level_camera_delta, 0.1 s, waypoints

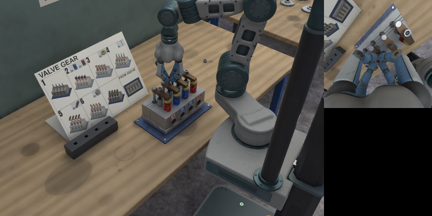R 22 784 1058, 0 100 0, 75 0 -66, 12, tips 0 -15 157, 17 0 157, 0 16 157, -17 0 157. Base. Camera 996, -1 67 75, 100 1 0

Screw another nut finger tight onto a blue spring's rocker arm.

R499509501500500500488t500507497i489500495m500489495r511500495 B500500500
